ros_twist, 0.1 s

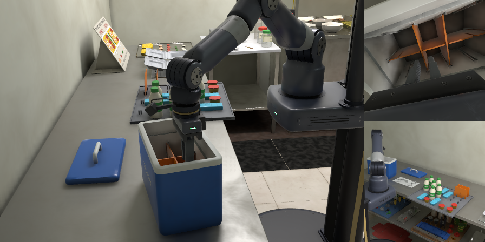R 502 443 144, 0 0 -100, 20 -98 0, 22. Base. Camera 545 1340 629, -3 -92 -39, -100 5 -4

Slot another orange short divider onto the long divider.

twist: {linear: {x: 0.000, y: -0.001, z: 0.162}, angular: {x: 0.00, y: 0.00, z: 0.00}}
gripper: {position: 0.022}
cmd_vel: {linear: {x: 0.000, y: 0.000}, angular: {z: 0.00}}
